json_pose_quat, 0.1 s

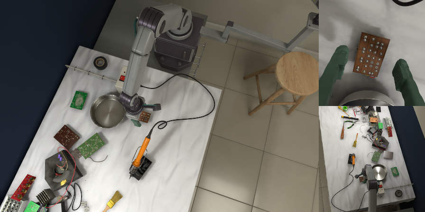R 432 -31 789, 0 10 -99, 100 1 0, 68. Camera 612 112 1692, -26 -9 -96, -32 95 0
{"arm": {"position": [0.432, -0.031, 0.789], "rotation": [0.037, -0.704, -0.709, -0.035], "gripper": 0.068}}

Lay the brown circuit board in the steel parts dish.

{"arm": {"position": [0.433, -0.030, 0.770], "rotation": [0.036, -0.703, -0.709, -0.036]}}
